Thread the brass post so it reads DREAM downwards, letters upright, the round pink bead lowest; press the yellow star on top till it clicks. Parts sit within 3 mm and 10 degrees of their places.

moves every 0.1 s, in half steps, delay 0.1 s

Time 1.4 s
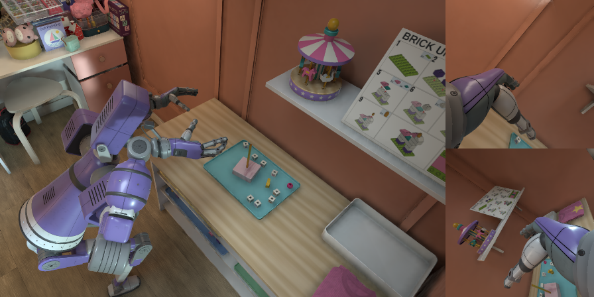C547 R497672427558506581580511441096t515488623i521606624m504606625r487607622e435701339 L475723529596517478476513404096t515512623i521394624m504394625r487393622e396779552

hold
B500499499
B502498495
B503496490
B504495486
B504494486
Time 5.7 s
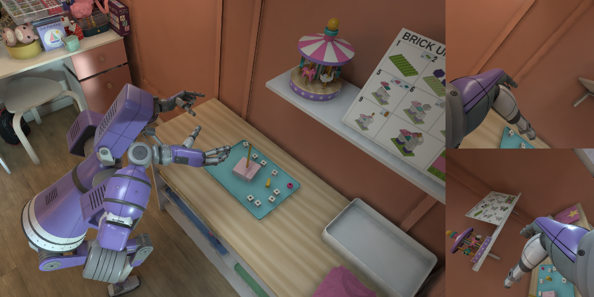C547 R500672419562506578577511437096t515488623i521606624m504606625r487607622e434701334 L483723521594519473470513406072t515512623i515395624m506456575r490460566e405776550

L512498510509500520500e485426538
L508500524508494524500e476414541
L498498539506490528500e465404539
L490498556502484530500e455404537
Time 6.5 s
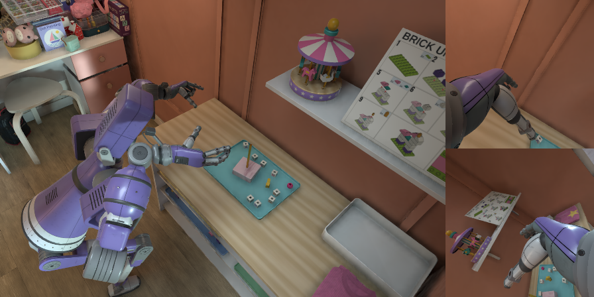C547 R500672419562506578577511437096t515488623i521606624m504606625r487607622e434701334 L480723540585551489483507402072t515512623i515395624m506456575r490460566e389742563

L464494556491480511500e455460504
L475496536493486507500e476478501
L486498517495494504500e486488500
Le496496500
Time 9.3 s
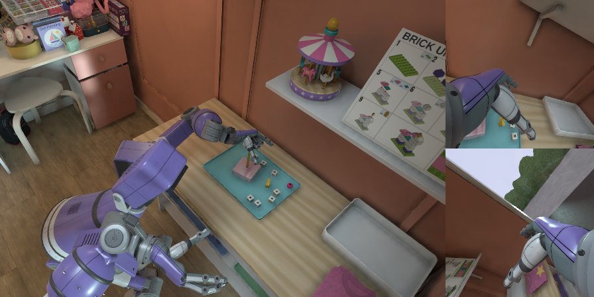C547 R503672327594506534533510406096t515488623i521606624m504606625r487607622e402701289 L549722453568556453444500417072t515512623i515395624m506456575r490460566e478737512

hold
hold
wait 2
L511516502502496504500t500496501i500510502
L522534507503494509500t500490502i500516502
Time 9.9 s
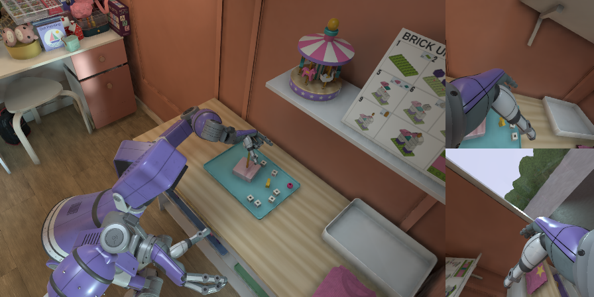C547 R503672326594506534533511406096t515488623i521606624m504606625r487607622e402701289 L550722453568556453444500417071t515512623i515395624m506456575r490460566e479737512

L531548508506492513500t500489501i500515501
L534552510507490514500t500487500i500511500
L535554508507490514500t500490500i500511500
L535554508507490514500t500489500i500511500
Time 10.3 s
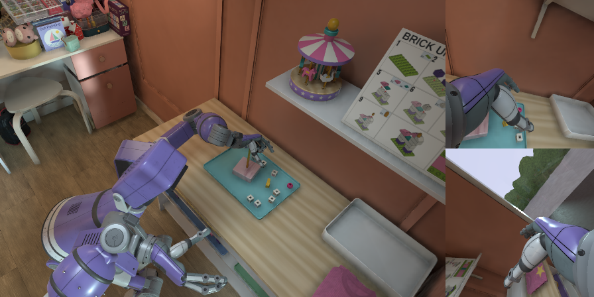C547 R503672326594506534533511406096t515488623i521606624m504606625r487607622e402701289 L556733455565565460449498414047t515497625i515414626m506456575r490460566e482740509

L534552510506490513500t500489500i500505500
L534554510506490513500t500490500i500505500e517508485
L537556509507490514500t500499500i500505500e517504485
L535554508507490514500t501489499i502517497m500500498r500500498e524510477
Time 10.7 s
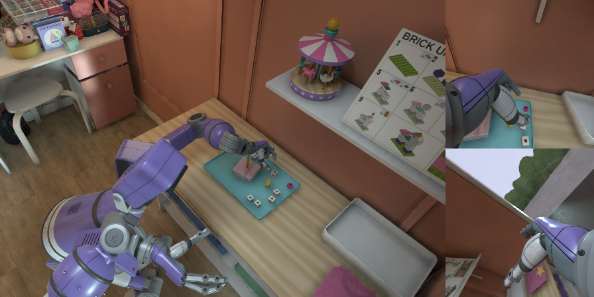C547 R503672326594506534533511406096t515488623i521606624m504606625r487607622e402701289 L563744457561573468455497411030t515485625i515423626m506456575r490460566e486742506

L535552508507490514500t500498500i500501500m500500499r499500500e525512476
L535554508507490514500t500497500i500499500r500500501e522512476
L534552510506488513500t499501500i499492501m500500501r500500501
L534556510506488513500
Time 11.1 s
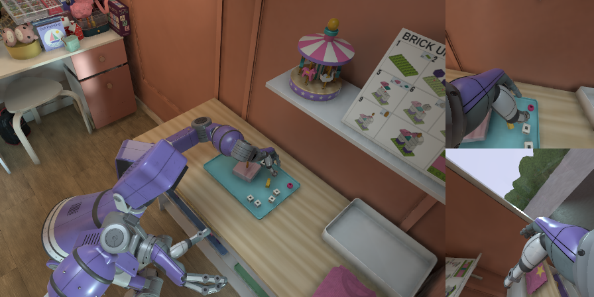C547 R503672326594506534533511406096t515488623i521606624m504606625r487607622e402701289 L570756459554580476462498407024t516481625i516428625m506456574r490460566e491744501

L537556509507490514500
L537556509507490514500
L536554511507490514500
L534552510507490514500
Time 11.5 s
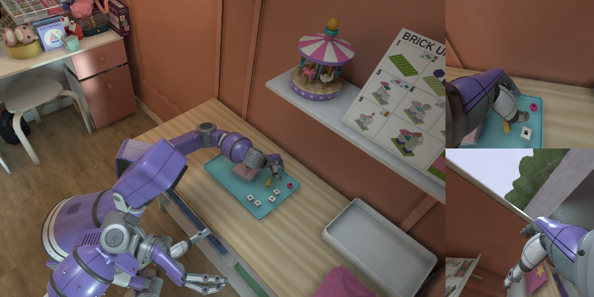C547 R503672326594506534533511406096t515488623i521606624m504606625r487607622e402701289 L577768461547587484470499405025t515481624i515425625m506456574r490460566e496747495

L531546508506492513500
L523538505503494509500e515504476
L514522504502496504500e509498487
hold
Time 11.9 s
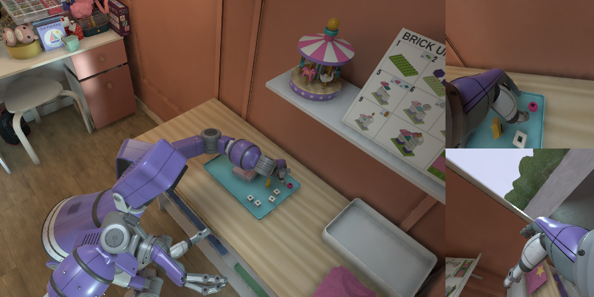C547 R503672326594506534533511406096t515488623i521606624m504606625r487607622e402701289 L583777463540591489475500403025t515481624i515425625m506456574r490460566e499749490

hold
hold
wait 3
L499498502
hold
